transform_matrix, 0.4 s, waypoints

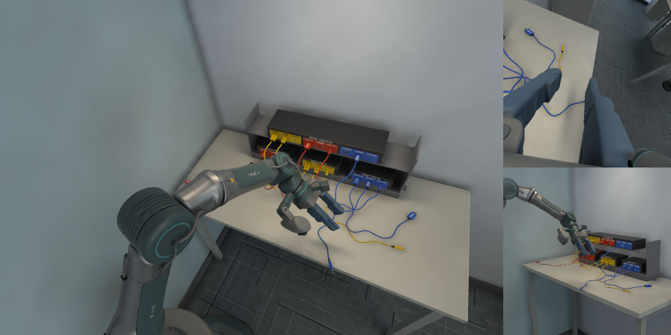R 530 -362 183, -12 -72 -68, -99 10 7, 43. Base. Camera 125 -372 945, 54 34 -77, 38 -91 -13
matrix: -0.014 -0.992 -0.124 0.530 -0.686 0.099 -0.721 -0.362 0.727 0.075 -0.682 0.183; gripper: 0.043
base: 0.000 0.000 0.000

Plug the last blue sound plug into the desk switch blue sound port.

matrix: -0.160 -0.844 -0.512 0.510 -0.544 0.509 -0.667 -0.356 0.824 0.172 -0.540 0.128; gripper: 0.046
